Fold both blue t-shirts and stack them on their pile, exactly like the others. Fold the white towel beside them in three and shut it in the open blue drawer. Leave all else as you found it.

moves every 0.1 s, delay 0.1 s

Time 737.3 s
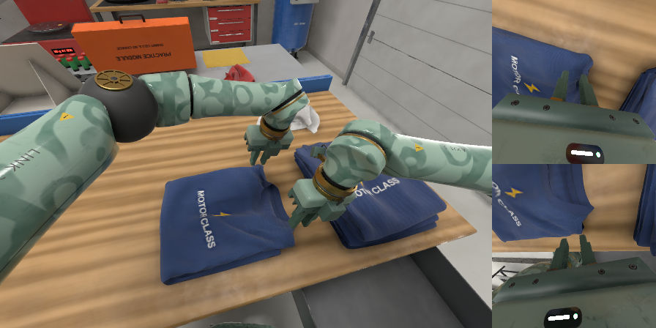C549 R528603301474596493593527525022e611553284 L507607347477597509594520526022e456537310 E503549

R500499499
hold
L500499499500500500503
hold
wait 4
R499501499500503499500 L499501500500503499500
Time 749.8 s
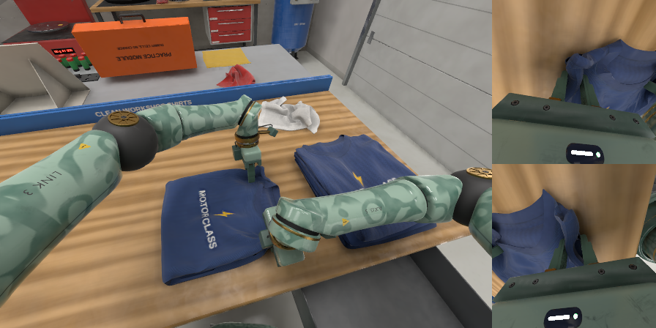C549 R516625299493597523525524406025e591567294 L502627348507597476525475406024e452552310 E503549

R500503502502500500490 L500503497498500500492
R500502503502500500490 L500503497498499499500
R500503503501500500494 L500504498498499499493
R500503503501500500500 L500504498498500500494
R500502503502500501495 L500504498498500500495
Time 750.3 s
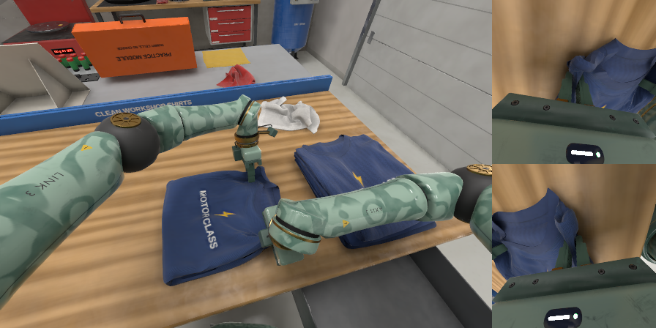C549 R515624301493596527525528407010e591565294 L503627346508596472525471408009e452552310 E503549

R500502503502500501495 L500503497498500500495
R500502503 L500503497498500500500
hold
hold
hold
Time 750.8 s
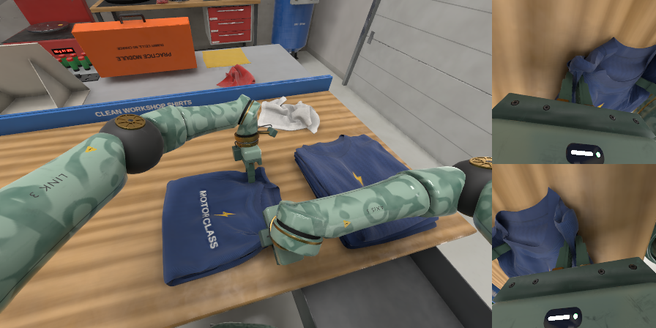C549 R515624301491595529525530408009e590563296 L503627345508595469525468409008e454553309 E503549

hold
hold
hold
hold
Re496491504
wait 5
R499490500499500497500 L499491499501500498500
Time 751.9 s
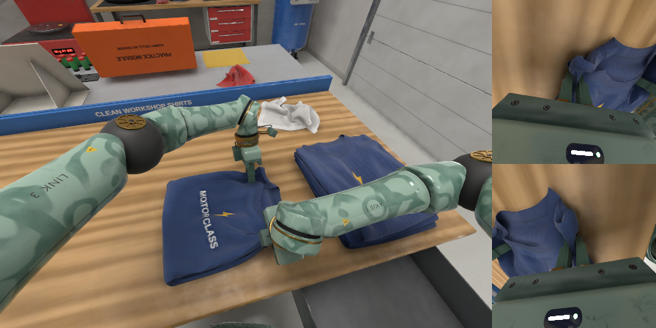C549 R515624302491595529525531408009e590560297 L503627345508595469525468409008e454553309 E503549

R498477500497501495500 L498479498502500496500
R496470499495501493500 L497471499502500495500
R496469498495501493500 L497469498502500496500
R497469498496500494500 L498469498502500496500
R497469498496500494500 L498470498502500496500
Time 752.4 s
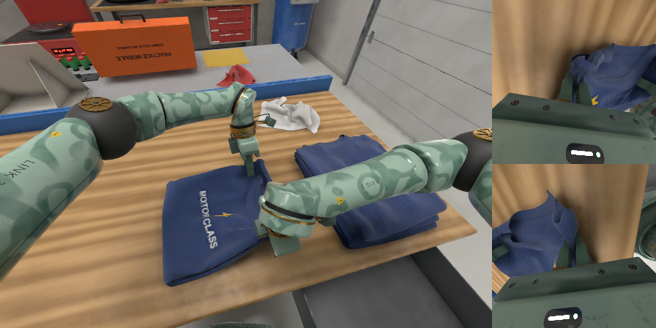C549 R514613301500597524526523406008e584552301 L502616345514595472523470408008e443546312 E503549

R497469498496501494500 L498470498502500495500
R497469498496500494500 L497469498502500495500
R499469498496498494500 L496468497502498497500
R501468498497497495500 L495468495501496498500
R502468497497496496500 L494468493501495497500
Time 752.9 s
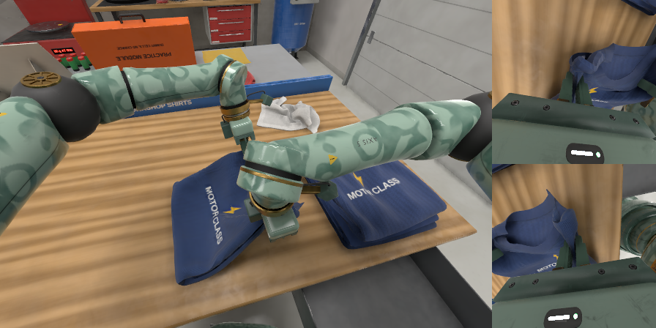C549 R513596300511598517529514405008e577539304 L500600344521595477522472406008e432537312 E503549

R503468497497495496500 L493468493502494497500
R503468498498495495500 L493468493502494497500
R502468498498495495500 L493467494502494497500
R502468497497495495500 L493468494501495498500
R502467497497495496500 L493468493501495498500
